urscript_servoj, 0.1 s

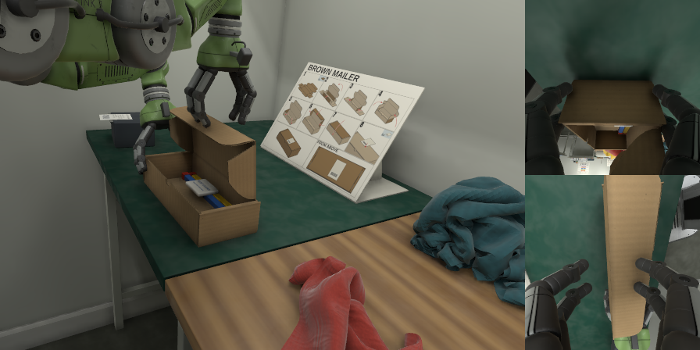R joints -23 -5 80 38 120 148 -21, 501 -23 190, 0 0 -100, -96 29 0, 60, tips 18 -38 146, 18 38 146, -18 38 146, -18 -38 147. L joints 8 2 45 45 76 -131 -152, 503 139 40, -14 -48 -87, 96 -29 0, 104, tips 19 60 146, 18 -60 147, -18 -64 146, -18 65 146. Torso joints 748. Base. Camera -13 -538 371, 73 57 -38, 64 -76 9
servoj([-0.3930, -0.0827, 1.3891, 0.6610, 2.0922, 2.5817, -0.3649]) # right
rq_move(134) # right
set_thumb([0.018, -0.038, 0.146]) # right
set_index([0.018, 0.038, 0.146]) # right
set_middle([-0.018, 0.038, 0.146]) # right
set_ring([-0.018, -0.038, 0.147]) # right
servoj([0.1332, 0.0346, 0.7935, 0.7926, 1.3256, -2.2930, -2.6554]) # left
rq_move(44) # left
set_thumb([0.019, 0.060, 0.146]) # left
set_index([0.018, -0.060, 0.147]) # left
set_middle([-0.018, -0.064, 0.146]) # left
set_ring([-0.018, 0.065, 0.146]) # left
set_torso([0.748])
set_base([0.000, 0.000, 0.0000])

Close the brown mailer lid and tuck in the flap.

servoj([-0.3963, -0.0966, 1.3679, 0.6895, 2.1066, 2.5617, -0.3460]) # right
set_index([0.018, 0.038, 0.147]) # right
servoj([0.1329, 0.0395, 0.7934, 0.7875, 1.3292, -2.2979, -2.6557]) # left
set_index([0.018, -0.061, 0.146]) # left
set_middle([-0.018, -0.019, 0.145]) # left
set_ring([-0.018, 0.019, 0.145]) # left
